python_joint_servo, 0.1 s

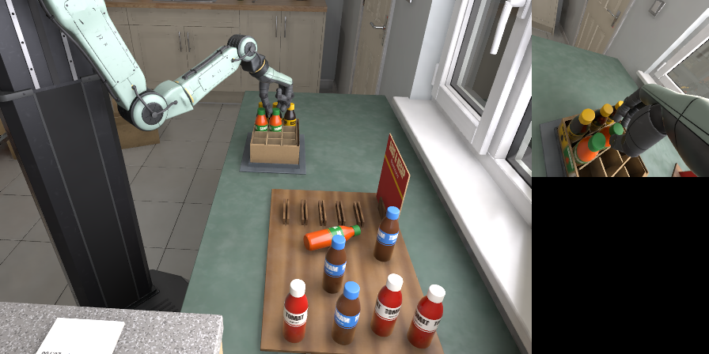R joints -89 15 97 -7 -72 10, 98 607 943, 1 5 -100, 20 98 5, 26, tips 20 34 148, 31 78 150, 8 79 150, -13 51 68. Torso joints 743. Base. Camera 944 -266 1467, -59 58 -55, 70 72 1
arm.servo_j([-1.550, 0.257, 1.697, -0.120, -1.264, 0.174])
arm.gripper.move(0.026)
arm.move_thumb(0.020, 0.034, 0.148)
arm.move_index(0.031, 0.078, 0.150)
arm.move_middle(0.008, 0.079, 0.150)
arm.move_ring(-0.013, 0.051, 0.068)
torso.move(0.743)
base.move(0.000, 0.000, 0.000)

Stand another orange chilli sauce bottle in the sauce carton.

arm.servo_j([-1.550, 0.269, 1.731, -0.119, -1.309, 0.168])
arm.gripper.move(0.039)
arm.move_thumb(0.020, 0.028, 0.148)
arm.move_index(0.031, 0.084, 0.149)
arm.move_middle(0.008, 0.084, 0.150)
arm.move_ring(-0.013, 0.051, 0.074)
